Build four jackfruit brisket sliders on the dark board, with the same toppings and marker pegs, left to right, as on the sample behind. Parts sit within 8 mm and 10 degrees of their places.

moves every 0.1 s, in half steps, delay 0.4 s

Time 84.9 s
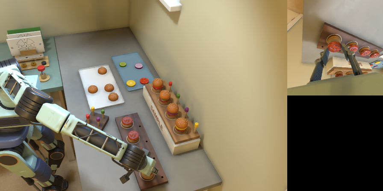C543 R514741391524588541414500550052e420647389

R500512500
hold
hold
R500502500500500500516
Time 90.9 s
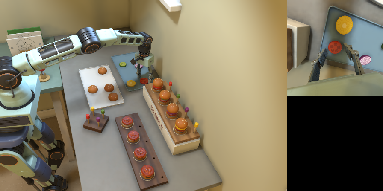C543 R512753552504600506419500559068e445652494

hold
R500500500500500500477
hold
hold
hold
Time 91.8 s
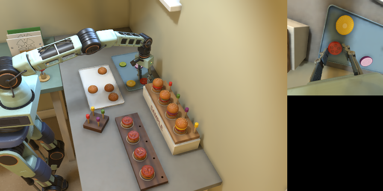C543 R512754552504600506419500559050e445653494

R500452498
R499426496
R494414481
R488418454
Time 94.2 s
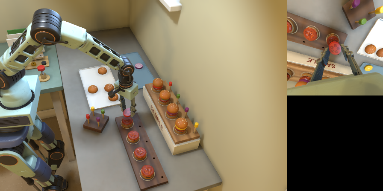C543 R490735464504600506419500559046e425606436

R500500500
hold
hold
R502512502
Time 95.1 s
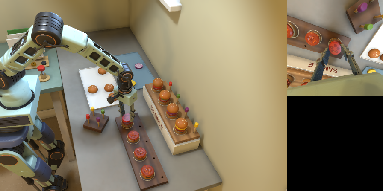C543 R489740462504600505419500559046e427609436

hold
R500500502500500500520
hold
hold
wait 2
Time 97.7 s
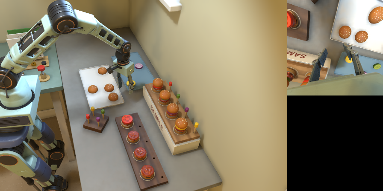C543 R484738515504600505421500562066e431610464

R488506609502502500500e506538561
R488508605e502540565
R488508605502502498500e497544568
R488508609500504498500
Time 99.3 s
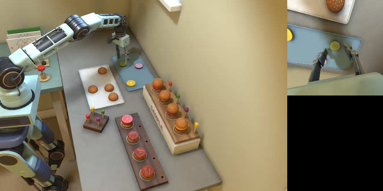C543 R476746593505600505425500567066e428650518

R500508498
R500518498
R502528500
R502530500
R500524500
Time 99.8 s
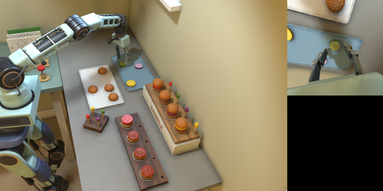C543 R476747593505600505425500567066e428650518

R500516500
hold
R500502500
hold
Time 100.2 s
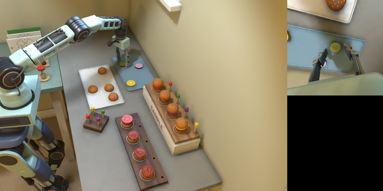C543 R476753592505600505425500567066e428654518

hold
R500500500500500500472
R500500500
hold
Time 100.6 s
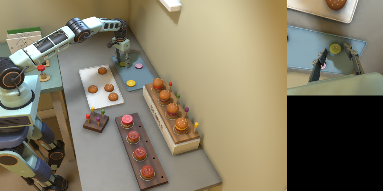C543 R476754592505600505425500567066e428654518

hold
hold
hold
R500498500
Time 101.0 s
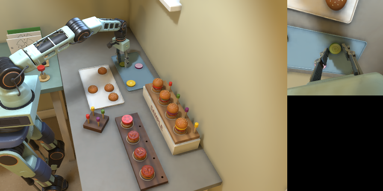C543 R476754592505600505425500567048e428654518

R500484498
R501468492
R506460467
R508464437
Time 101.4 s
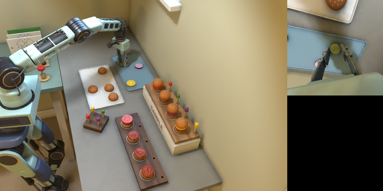C543 R476754592505600505425500567040e428654518

R514472411
R515482397e524426422
R516490391
R516492393
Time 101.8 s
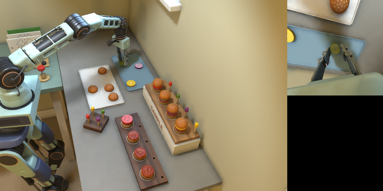C543 R477747586505600505425500567039e430643512

R516492391
R516492391
R516492391
R516492393
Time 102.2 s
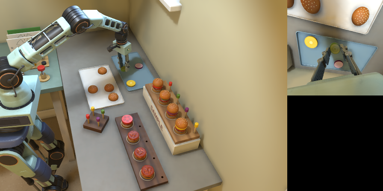C543 R480744566505600506425500567039e433631500

R516492393
R516492395e499474433
R516490391e499476433
R516490393498500502500e496478437
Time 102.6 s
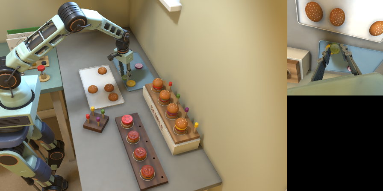C543 R483742542505600506425500567039e434620485

R516492393e494482439
R516492393e490484438
R516492395e490486438
R518490393e490488440
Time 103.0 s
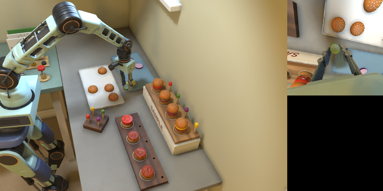C543 R487739516505600506425499567039e433612466

R518492393e487490442
R516492393e487494442
R516492395498502500500e487496444
R516490391
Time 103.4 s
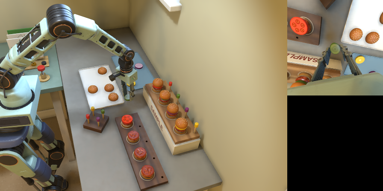C543 R490737493505600506425499567039e431609452

R516490393498500500500
R518490393
R516494395
R515498399
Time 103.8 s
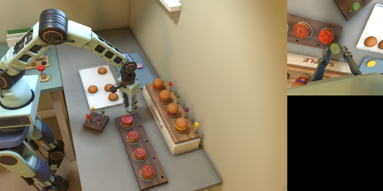C543 R493736470505600506426500567039e428608440

R513508417
R509518443
R506516472
R503508492
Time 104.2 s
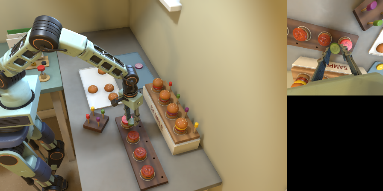C543 R497734447505600505426500567039e425609429

hold
hold
R500500500
hold
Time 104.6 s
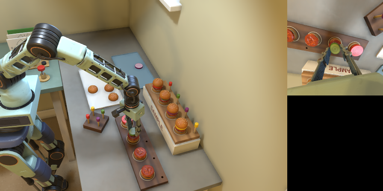C543 R498737439505600505426500567039e426612425

R500502500
R500514500
R500526500
R500522500
R500512502
hold
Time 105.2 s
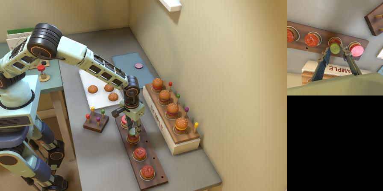C543 R498738439505600505426500567039e426613425

hold
hold
R500500500500500500526
hold
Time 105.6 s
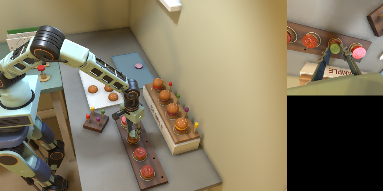C543 R498742439505600505426500567039e428614425

hold
hold
hold
hold
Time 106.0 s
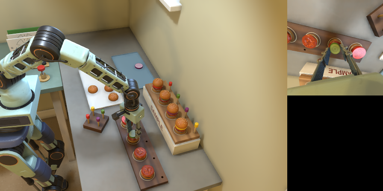C543 R498742439505600505426500567046e428614425

R500492502
R499478506
R500468528
R500464561502500498500
R501470589e498484532
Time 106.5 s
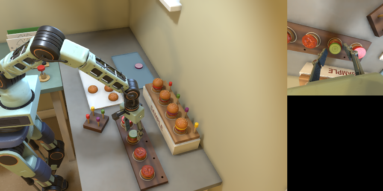C543 R498742439505600505426500567066e428614425

R501480603502500498500
R502490607504500499500
R504494607504500497500
R504496607504500497500
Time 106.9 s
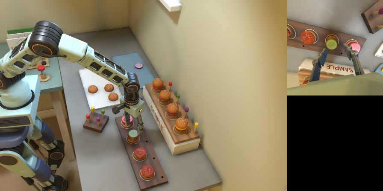C543 R498736446506600506426500567066e426610428

R502496609504500497500
R502496609504500497500
R502496609504500497500
R502496609504500497500
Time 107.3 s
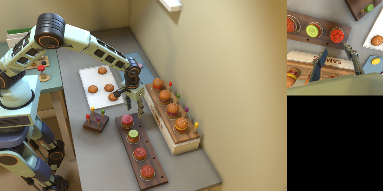C543 R499733468507599508426500567066e428609438

R502496609504500497500
R502496607504498497500
R502494609504498497500
R502494607504500497500
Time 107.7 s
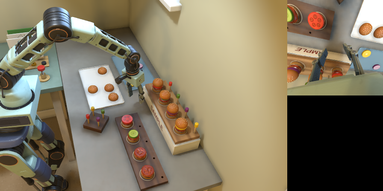C543 R499732492509599510426500567066e431610450

R502494609504500497500
R504494609504500497500e511526554
R502496609504500497500
R504496609504500497500
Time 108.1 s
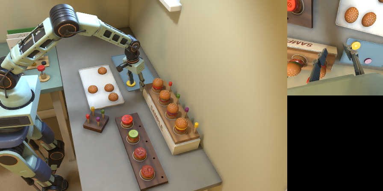C543 R500731516511599513426500567066e433612462

R502496607504500497500
R502496609504500497500
R502500611505500495500
R502508609505500495500
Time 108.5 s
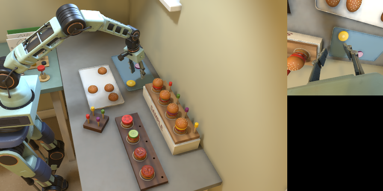C543 R501730540513598515426500567066e436618475

R504516607504500497500
R503532601504500497500
R502550589504500497500
R503560569
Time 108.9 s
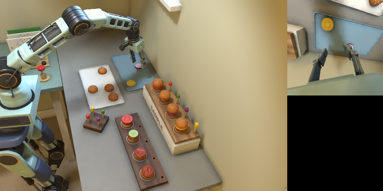C543 R502729563516597517426500567066e436627490

R503562537
R502548512
R504524503
R502506500
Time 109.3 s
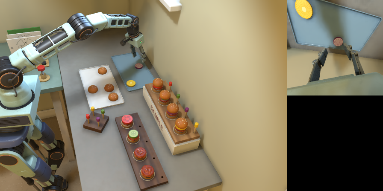C543 R502736585517597519426500567066e435644506

R500502500
hold
hold
R500510500
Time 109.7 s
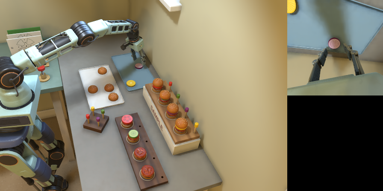C543 R503746590518596520426500567066e435655511

R502518500
R502528500
R500530500
R500526500
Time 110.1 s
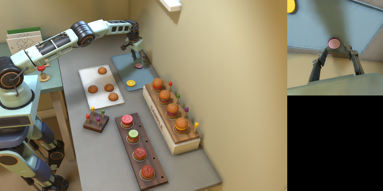C543 R503747590518596520426500567066e435654511

R500516500
R500506500
hold
R500500500
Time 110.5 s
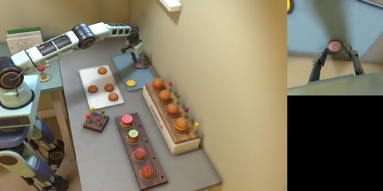C543 R503752590518596520426500567066e435658512

hold
R500500500500500500484
hold
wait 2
R500498500500500500495
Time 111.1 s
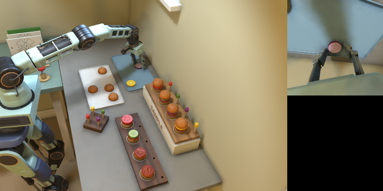C543 R503754590518596520426500567066e435659512

R500484500
R501464496
R501436480500500500496
R501422460500500500490e510418453
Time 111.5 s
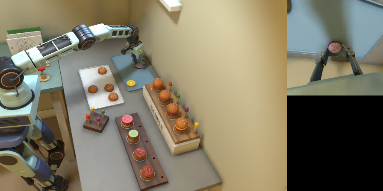C543 R503754590518596520426500567051e435659512

R503424434
R501438413500500502510
R501456399
R502468393
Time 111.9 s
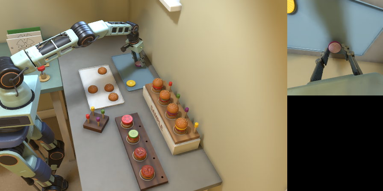C543 R503744587519596520426500567049e436647506

R504480392498500500495
R504488390
R502494389
R504496390
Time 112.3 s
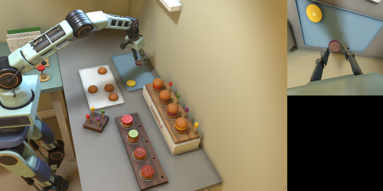C543 R503732571519596521426500567055e437631494

R504498390
R502500393
R501502432
R501502476
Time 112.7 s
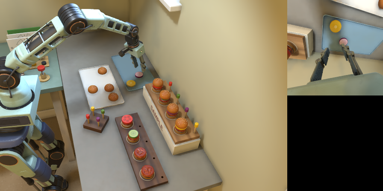C543 R504729547519596521426501567050e435619478

hold
hold
hold
R499494510500500500516
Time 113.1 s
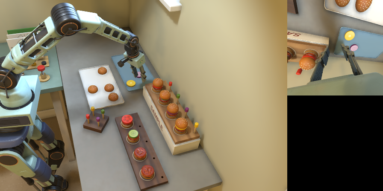C543 R504728526519596521426500567050e433613464

R499492524498500502500
R498502546495500505500
R499516566493500507500
R500528581491500509500
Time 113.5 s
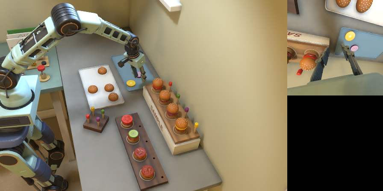C543 R504729526519596520426500567050e433613464

R497532586489500509500
R496536590491500509500
R498536591491500507500
R499536587491500507500
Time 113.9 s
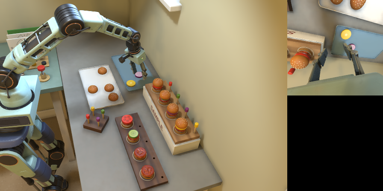C543 R504729536515597518426500567066e436617472

R498538578491500507500
R500540559
R501536538498500500500
R502522518
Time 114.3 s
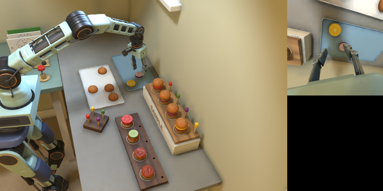C543 R503737554508599510426500567066e440633490

R503510506
R504502501
R502500500502500500500
R500500500
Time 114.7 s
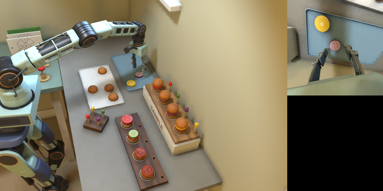C543 R503746568504600504426500567066e439653505

hold
hold
R500500498
R501500494
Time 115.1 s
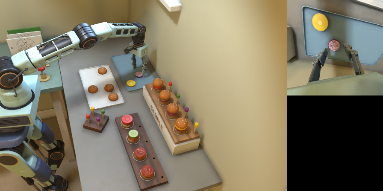C543 R503747568504600505426500567066e439653505

R503500492
R503500494
hold
hold
